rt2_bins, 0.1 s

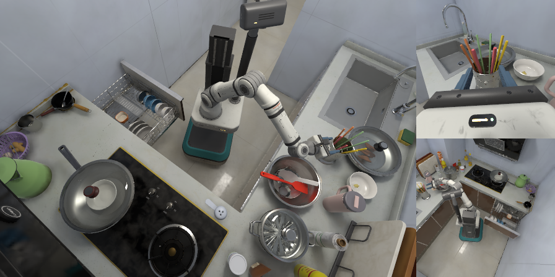R 292 666 1000, -41 88 -23, 90 43 1, 59. Base. Camera 775 102 1857, -40 -6 -92, -22 98 3

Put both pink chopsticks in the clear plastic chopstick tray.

0 125 134 126 128 128 128 117 128 128 128
